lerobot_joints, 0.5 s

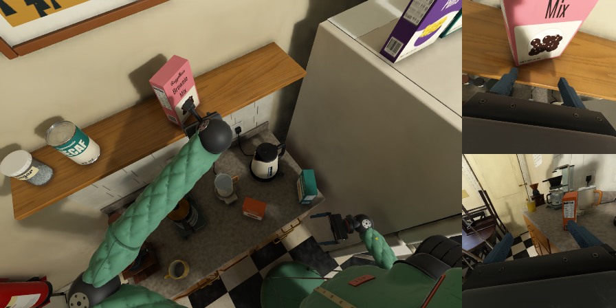R joints -42 3 12 138 -87 72 -81, 325 -143 170, 41 91 -7, 91 -41 1, 110. L joints 96 43 -70 117 -125 92 67, 796 138 680, 78 0 -62, 0 -100 0, 82. Torso joints 946. Camera 332 232 1292, 43 -19 -88, -50 -86 -6
{"right_j1.pos": -41.6, "right_j2.pos": 3.1, "right_j3.pos": 11.7, "right_j4.pos": 138.3, "right_j5.pos": -86.6, "right_j6.pos": 72.0, "right_j7.pos": -81.4, "right_grip.pos": 100, "left_j1.pos": 95.8, "left_j2.pos": 42.8, "left_j3.pos": -70.2, "left_j4.pos": 116.7, "left_j5.pos": -125.1, "left_j6.pos": 92.0, "left_j7.pos": 67.0, "left_grip.pos": 74, "t1.pos": 945.6}

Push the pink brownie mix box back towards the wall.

{"right_j1.pos": -41.6, "right_j2.pos": 3.2, "right_j3.pos": 11.7, "right_j4.pos": 138.3, "right_j5.pos": -86.6, "right_j6.pos": 72.0, "right_j7.pos": -81.3, "right_grip.pos": 100, "left_j1.pos": 95.8, "left_j2.pos": 40.0, "left_j3.pos": -72.0, "left_j4.pos": 107.2, "left_j5.pos": -126.6, "left_j6.pos": 87.0, "left_j7.pos": 62.2, "left_grip.pos": 74, "t1.pos": 944.9}
